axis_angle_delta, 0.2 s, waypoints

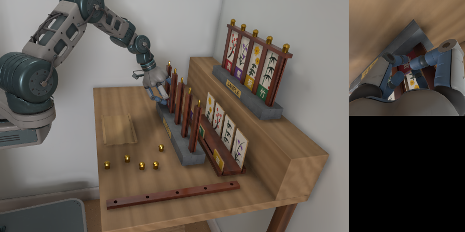R 627 77 71, 44 -15 -88, 89 -4 45, 15, tips 0 -8 157, 21 0 125, 0 26 158, -21 0 125. Base. Camera 250 -878 595, 35 79 -50, 93 -36 9

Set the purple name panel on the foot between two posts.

position: 0.0 0.0 0.2; gripper: 1.5; thumb: 0.0 -0.1 0.0; index: 0.0 0.0 0.0; middle: 0.0 0.0 0.0; ring: 0.0 0.0 0.0
base: 0.0 0.0 0.0
